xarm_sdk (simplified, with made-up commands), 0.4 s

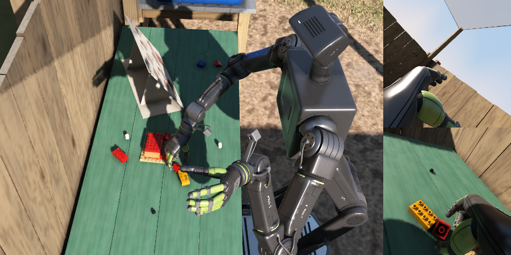R 457 -64 31, -5 18 -98, 82 57 6, 33, tips 15 13 125, 15 80 126, 6 43 75, -10 40 66, -21 39 59. L 433 445 622, 98 9 16, 14 -92 -35, 96, tips 15 12 123, 21 -106 124, 4 -106 125, -13 -107 122, -28 -104 102. Base. Camera 457 1074 1512, -3 -67 -74, -100 3 2
right.set_servo_cartesian([457.5, -64.2, 31.2, 176.3, -10.1, 125.7])
right.set_gripper_position(296)
right.move_thumb(14.8, 13.4, 124.6)
right.move_index(15.0, 80.1, 125.6)
right.move_middle(6.4, 43.5, 74.5)
right.move_ring(-9.8, 39.9, 65.9)
right.move_little(-21.3, 38.7, 59.3)
left.set_servo_cartesian([433.5, 445.2, 622.2, -65.4, -67.1, -107.8])
left.set_gripper_position(850)
left.move_thumb(15.0, 12.0, 123.1)
left.move_index(21.1, -105.6, 124.2)
left.move_middle(4.0, -106.2, 125.3)
left.move_ring(-12.6, -106.9, 121.5)
left.move_little(-28.2, -104.4, 102.2)
base.move(0.0, 0.0, 0.0)

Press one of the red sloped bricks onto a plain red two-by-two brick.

right.set_servo_cartesian([462.2, -63.3, 16.4, 176.2, -10.1, 125.7])
right.set_gripper_position(227)
right.move_thumb(14.8, 17.9, 124.1)
right.move_index(15.0, 76.1, 125.0)
right.move_middle(6.1, 43.5, 73.7)
right.move_ring(-9.8, 40.9, 65.9)
right.move_little(-20.7, 38.7, 58.9)
left.set_servo_cartesian([433.0, 445.1, 622.4, -65.3, -67.1, -107.9])
